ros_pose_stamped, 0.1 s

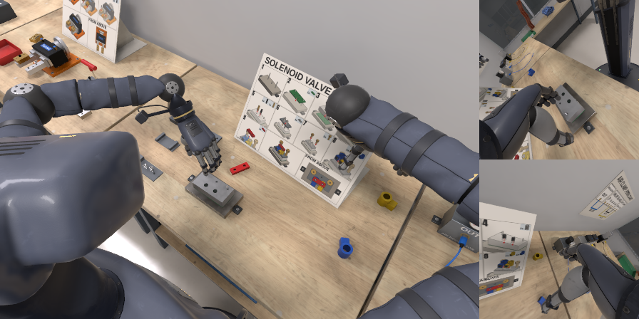R 543 -255 251, 0 0 -100, 50 -87 0, 96, tips 15 -12 123, 21 106 124, 4 106 125, -13 107 122, -28 104 102. L 476 171 106, -1 1 -100, 42 91 0, 74, tips 15 -2 125, 21 -91 126, 4 -91 126, -13 -92 122, -27 -93 108. Base. Camera 62 -182 799, 54 28 -79, 43 -90 -3
right_pose: {position: {x: 0.5427, y: -0.2551, z: 0.2512}, orientation: {x: -0.966, y: -0.258, z: -0.002, w: 0.001}}
right_gripper: {position: 0.0960}
right_thumb: {thumb_x: 0.0150, thumb_y: -0.0120, thumb_z: 0.1231}
right_index: {index_x: 0.0211, index_y: 0.1056, index_z: 0.1242}
right_middle: {middle_x: 0.0040, middle_y: 0.1062, middle_z: 0.1253}
right_ring: {ring_x: -0.0125, ring_y: 0.1067, ring_z: 0.1216}
right_little: {little_x: -0.0281, little_y: 0.1044, little_z: 0.1022}
left_pose: {position: {x: 0.4755, y: 0.1710, z: 0.1060}, orientation: {x: -0.213, y: -0.977, z: -0.002, w: 0.006}}
left_gripper: {position: 0.0741}
left_thumb: {thumb_x: 0.0151, thumb_y: -0.0021, thumb_z: 0.1248}
left_index: {index_x: 0.0212, index_y: -0.0913, index_z: 0.1256}
left_middle: {middle_x: 0.0036, middle_y: -0.0911, middle_z: 0.1255}
left_ring: {ring_x: -0.0126, ring_y: -0.0919, ring_z: 0.1219}
left_little: {little_x: -0.0273, little_y: -0.0933, little_z: 0.1076}
base: {forward: 0.0000, left: 0.0000, turn_left: 0.000}

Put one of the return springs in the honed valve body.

right_pose: {position: {x: 0.5427, y: -0.2553, z: 0.2515}, orientation: {x: -0.966, y: -0.258, z: -0.001, w: 0.001}}
left_pose: {position: {x: 0.4775, y: 0.1778, z: 0.1048}, orientation: {x: -0.131, y: -0.991, z: -0.002, w: 0.006}}
left_gripper: {position: 0.0745}
left_thumb: {thumb_x: 0.0150, thumb_y: -0.0022, thumb_z: 0.1248}
left_index: {index_x: 0.0212, index_y: -0.0922, index_z: 0.1256}
left_middle: {middle_x: 0.0036, middle_y: -0.0921, middle_z: 0.1255}
left_ring: {ring_x: -0.0126, ring_y: -0.0926, ring_z: 0.1218}
left_little: {little_x: -0.0273, little_y: -0.0935, little_z: 0.1081}
base: {forward: 0.0002, left: 0.0000, turn_left: 0.001}
